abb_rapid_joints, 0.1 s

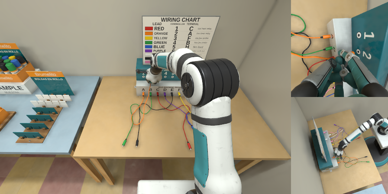R joints -12 30 88 1 37 71, 740 147 979, 41 9 -91, 48 -87 13, 12, tips 0 24 106, 12 -9 151, 4 5 146, 5 -10 126, 23 9 80. Torso joints 608. Base. Head 0 45. Camera 25 188 1557, 71 0 -71, 0 -100 0
MoveAbsJ [-11.9,30.1,87.5,0.8,37.3,70.7], vmax, fine, tool0;
g_MoveTo 12.0;
Set_thumb [0.0,24.5,106.5];
Set_index [11.7,-9.3,150.7];
Set_middle [4.4,4.8,145.7];
Set_ring [4.7,-9.9,126.2];
Set_little [23.1,9.3,79.5];
Set_torso [608.4];
Set_base [0.0,0.0,0.0];
Set_head [0.1,45.0];

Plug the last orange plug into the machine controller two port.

MoveAbsJ [-11.9,30.4,87.2,0.7,37.2,70.7], vmax, fine, tool0;
g_MoveTo 21.3;
Set_thumb [0.0,28.0,99.7];
Set_index [5.1,-1.8,147.2];
Set_middle [7.4,-2.3,143.3];
Set_ring [11.8,-16.7,113.8];
Set_little [20.0,7.0,92.5];
Set_base [-0.1,0.0,0.0];
